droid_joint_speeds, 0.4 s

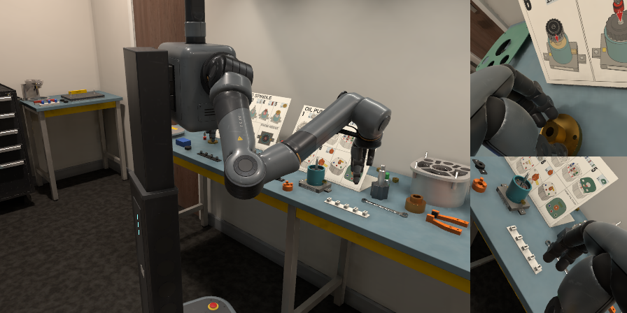R joints -21 45 28 130 79 -85 -33, 392 -385 1041, 0 1 -100, 71 71 1, 72, tips 17 2 124, 28 90 125, 6 91 125, -13 40 66. L joints -9 48 3 73 11 -53 71, 405 710 847, 1 5 -100, -35 -94 -6, 29, tips 17 -24 124, 26 -69 125, 6 -70 125, -13 -41 67. Torso joints 767. Base. Camera -371 -1119 1443, 42 84 -34, 90 -44 1

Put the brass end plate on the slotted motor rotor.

[0.00, 0.00, 0.00, 0.00, 0.00, 0.00, 0.00, 0.25, 0.000, 0.000, 0.000, 0.000, 0.000, 0.000, 0.000, 0.000, 0.000, 0.000, 0.000, 0.000, 0.00, 0.00, 0.00, -0.01, 0.00, 0.00, 0.00, 0.85, 0.000, -0.009, 0.000, -0.002, 0.016, 0.000, 0.000, 0.014, 0.000, 0.000, 0.000, 0.000, 0.000, 0.000, 0.000, 0.000]
